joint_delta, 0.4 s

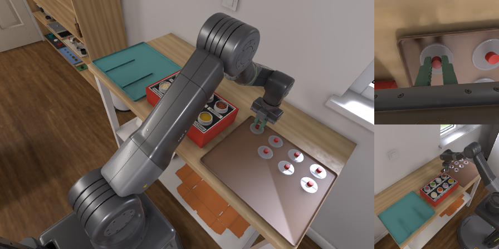R joints -1 60 59 0 61 1, 701 -58 27, 0 0 -100, 0 -100 0, 16. Torso joints 492. Base. Camera 58 -218 689, 48 42 -77, 72 -69 7

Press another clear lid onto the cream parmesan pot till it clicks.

R501473493501534499492 B500500500
